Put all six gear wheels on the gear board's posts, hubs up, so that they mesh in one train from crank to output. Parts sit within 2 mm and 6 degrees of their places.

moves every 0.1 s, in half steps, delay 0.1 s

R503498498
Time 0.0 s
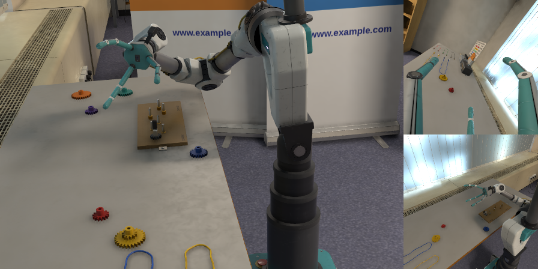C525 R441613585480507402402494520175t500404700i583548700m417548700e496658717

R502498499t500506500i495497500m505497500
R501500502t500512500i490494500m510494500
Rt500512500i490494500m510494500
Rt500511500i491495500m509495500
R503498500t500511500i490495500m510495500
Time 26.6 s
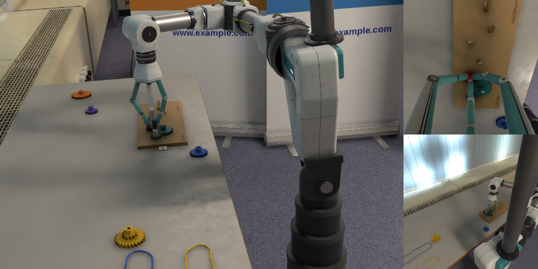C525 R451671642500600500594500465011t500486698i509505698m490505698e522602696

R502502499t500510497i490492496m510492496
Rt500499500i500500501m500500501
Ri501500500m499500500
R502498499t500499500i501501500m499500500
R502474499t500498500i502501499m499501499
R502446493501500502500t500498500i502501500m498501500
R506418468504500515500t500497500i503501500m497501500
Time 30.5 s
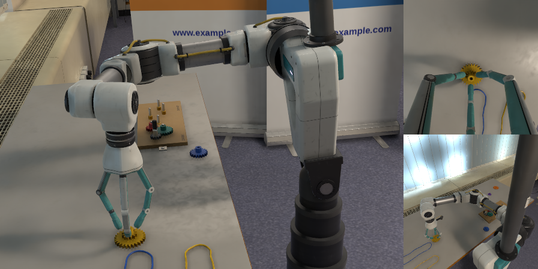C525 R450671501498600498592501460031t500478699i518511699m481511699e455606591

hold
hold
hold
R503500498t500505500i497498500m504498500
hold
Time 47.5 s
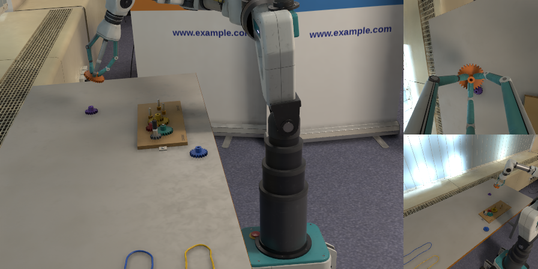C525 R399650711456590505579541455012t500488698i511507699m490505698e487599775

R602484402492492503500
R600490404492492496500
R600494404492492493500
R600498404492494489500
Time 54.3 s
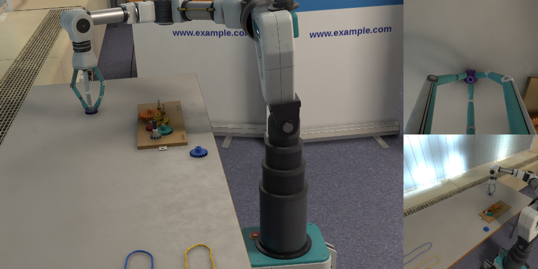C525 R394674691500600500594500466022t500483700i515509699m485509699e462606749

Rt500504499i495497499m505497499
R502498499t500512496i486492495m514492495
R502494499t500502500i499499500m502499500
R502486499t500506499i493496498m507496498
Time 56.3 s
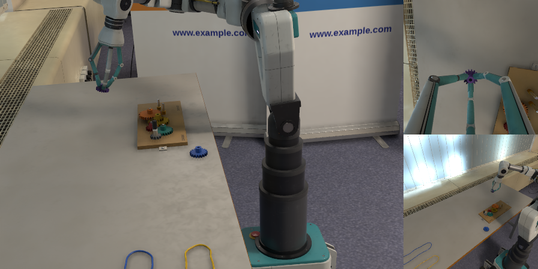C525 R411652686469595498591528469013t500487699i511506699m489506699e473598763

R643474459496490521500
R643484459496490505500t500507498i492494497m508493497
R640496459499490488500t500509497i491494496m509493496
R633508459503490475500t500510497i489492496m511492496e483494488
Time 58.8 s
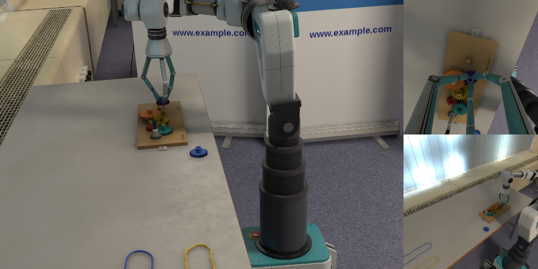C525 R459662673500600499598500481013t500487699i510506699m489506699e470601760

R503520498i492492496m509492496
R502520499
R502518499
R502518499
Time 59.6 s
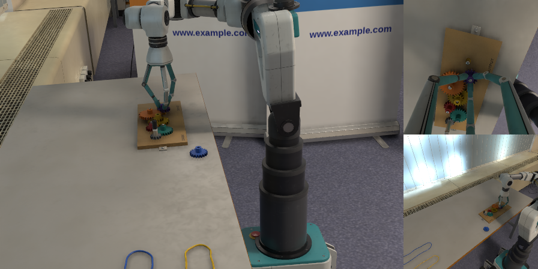C525 R459669673500600499598500481013t500487699i511506698m489505699e470604760

hold
Rt500507497i493494497m507494497
R502502499t500503499i498498499m502498499
Rt500499500i501500500m499500500
R500498497t500499500i501501500m499501500
R502476496t500498500i502501500m498501500
R506450491500502503500t500497500i502501500m498501500
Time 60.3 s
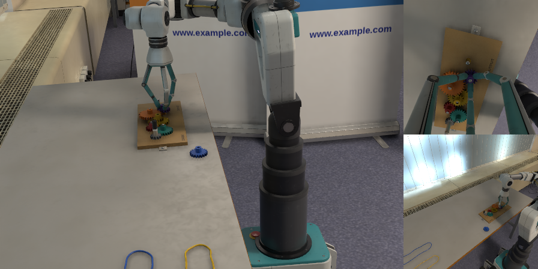C525 R459669673500600499598500480016t500485699i512507699m488507699e470605760

R519432465494504512500t500494500i505503500m495503500e488462484
R535430433490508523500i505503501m495503501
R549444402487510525500t500497501i504503501m496503501
R554460383484512522500
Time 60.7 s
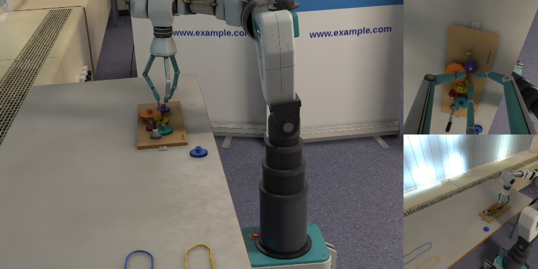C525 R461659666492600496597507478028t500479699i517510699m482509699e468600758

R555474375484514515500i501501500
R556484372482514509500
R557494374479516506500e443490385
R557500374476516505500e451494386
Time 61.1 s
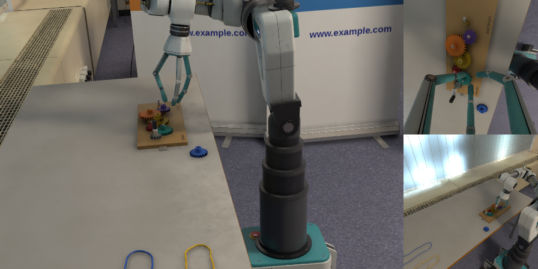C525 R469655645483598488594513469030t500478700i518511699m482510700e456595740

R557506374475516504500e457500387
R557512374474514502500
R555520375476514498500
R552528377481514495500
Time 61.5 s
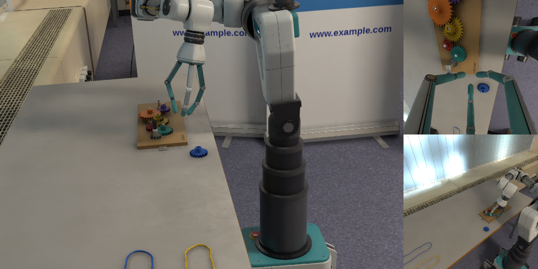C525 R478656624479595477591510459030t500478700i518511699m482510700e448594718

R547538384493516485500
R541550396507516480500
R528560421521514474500
R517566449529514475500
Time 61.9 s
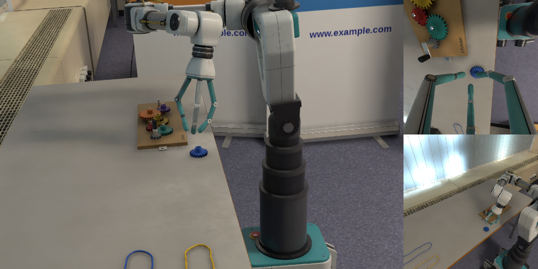C525 R486663605485596476587502451030t500479700i518511699m482510700e444599696

R507558472533512475500
R501548484536512478500
R500530493525508483500
R499514496514504492500
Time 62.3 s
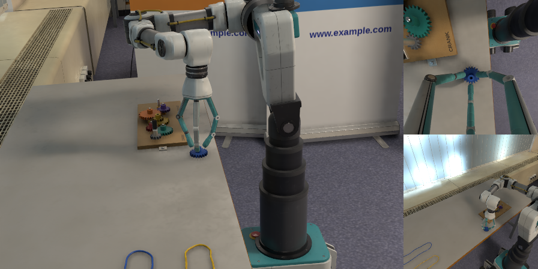C525 R487673602498600496583500445030t500479700i518511699m482510700e445606682

hold
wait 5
R502500499
hold
hold
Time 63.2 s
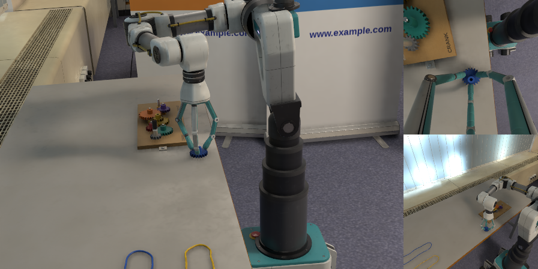C525 R487674602500600500583500444030t500479700i518511699m482510700e446607680

R503502498t500506500i496498500m505497500
R505504496
Rt500506500i496498500m505497500
Rt500503500i496497500m503498500
R503500498t500506498i494496498m507496498
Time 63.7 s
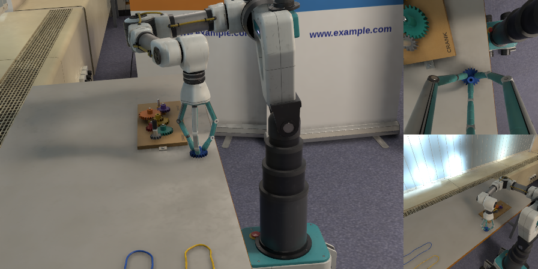C525 R487675602500600500583500444020t500484700i515509699m486508700e446607680

Rt500514495i484491494m517490493
R503492498t500518493i479488491m522488490
R502480499t500513495i483490493m517491493
R500456503t500510496i486491494m514492494
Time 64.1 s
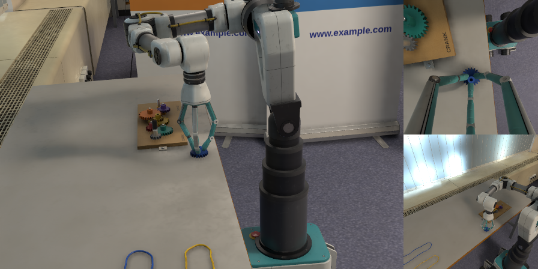C525 R488675602500600500583500444012t500489698i512507699m490505699e446607680

R498440507t500509497i487492495m513493495
R498448507i488492495m512494495
Rt500508498
R501488502m512494496
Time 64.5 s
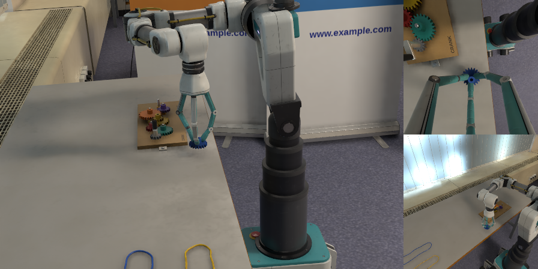C525 R487667603500600499583500444012t500489698i512507699m490506699e446603680

hold
Ri488494495m511495496
Rt500508498i489494496m510495496
R500488507495502504500t500506498i490495497m509496497
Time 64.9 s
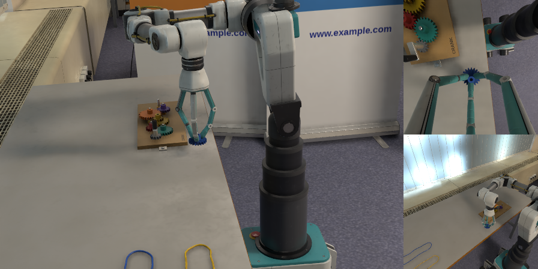C525 R487665603500600500583500444012t500488699i512507699m490506699e445602681

R495470524483506511500i491495497
R488450550472510519500t500505498i492495497m507497497
R477438578467514523500t500504499i492496497m507497498
R466436601471516522500
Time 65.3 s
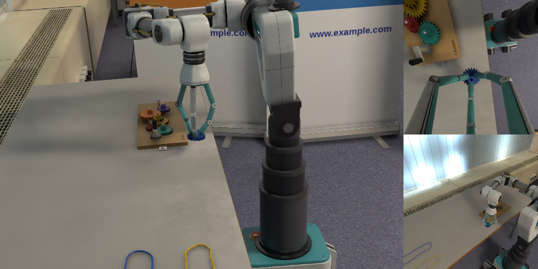C525 R486662606495600492581500442013t500488699i512507699m490506699e445600687

R459444614481518517500t500505499i490495497e516468663
R455454620491518512500i492495497
R452462622500520507500
R451470623507520502500t500503499i494496498m506497498
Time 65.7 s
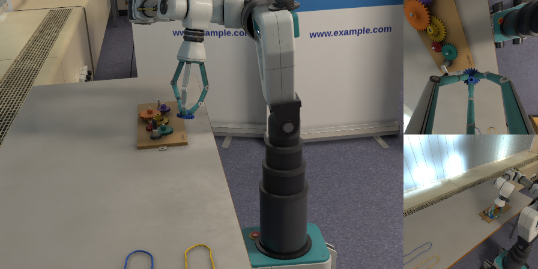C525 R478652623483596479575499434013t500488699i512507699m489506699e446595713

R449478622510522497500t500502499i495497498m504498498
R448484623512522496500i496498499m504499499
R449490624510522497500m503499499
R449498624509522498500t500504499i493496497m506498498
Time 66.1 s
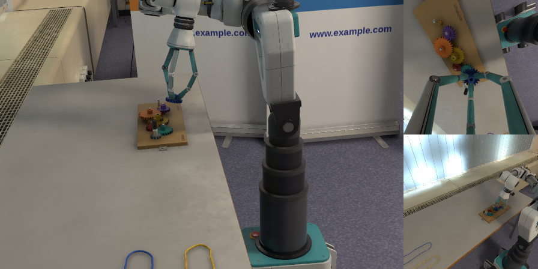C525 R469648644481597485567502426014t500488699i513507699m489506699e454594736

R450506626510522500500i491496497m507497498
R449514622509522498500
R450520616509520498500t500504499
R456532604507520492500i493496498
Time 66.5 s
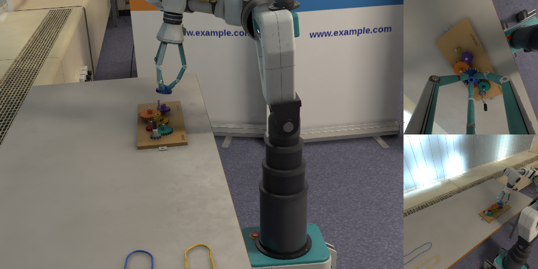C525 R460649666480598492557505418013t500488699i512507699m489507699e468597757

R463542583506518485500i494497498m506497498
R472546556504516479500t500503499m505498498
R482540529503512475500t500502499i495497498e518518517
R490530510503508478500m504498498
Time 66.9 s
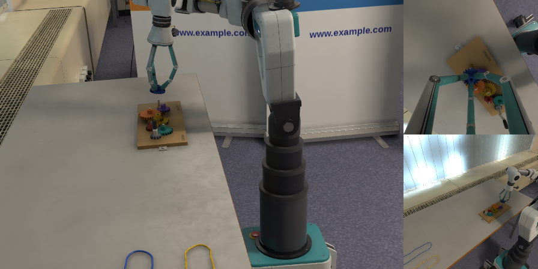C525 R454655681487599497549503413014t500488699i512507699m490507699e479601768

R496520501502506483500
R500514497503504488500t500505499i491496497m507497498
R500508497501504492500t500507498i489494496m510496497
R500504497i488494495m510495496
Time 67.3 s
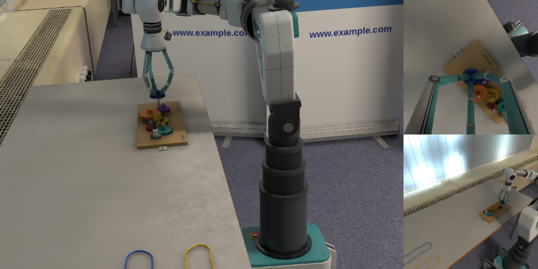C525 R453660683498600498545499411014t500488699i512507699m489506699e478603768

Ri490495496
Rt500505499i491496497m508496497
Ri492496497m507497498
hold
